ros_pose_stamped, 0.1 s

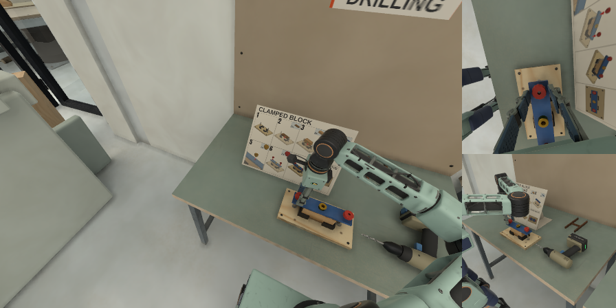R 439 87 114, 0 1 -100, 99 14 0, 46. Base. Head 26 49. Camera -10 169 772, 59 29 -75, 43 -90 0
pose: {position: {x: 0.4391, y: 0.0866, z: 0.1143}, orientation: {x: -0.654, y: -0.756, z: -0.002, w: 0.002}}
gripper: {position: 0.0457}
base: {forward: 0.0000, left: 0.0000, turn_left: 0.000}
head: {pan: 0.449, tilt: 0.849}

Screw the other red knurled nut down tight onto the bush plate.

pose: {position: {x: 0.4391, y: 0.0868, z: 0.1143}, orientation: {x: -0.471, y: -0.882, z: -0.002, w: 0.002}}
base: {forward: 0.0002, left: -0.0002, turn_left: 0.000}
